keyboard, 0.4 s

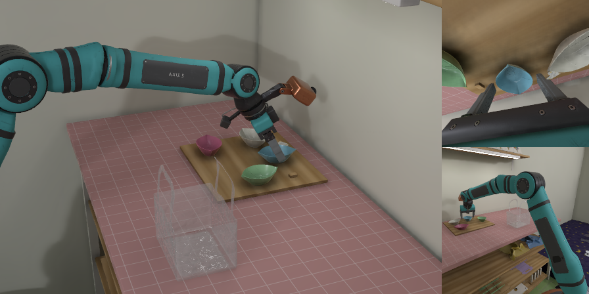R 144 742 1473, 46 89 8, -17 0 99, 86. Camera 790, 0 45 89, 100 0 0

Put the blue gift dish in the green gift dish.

> x52
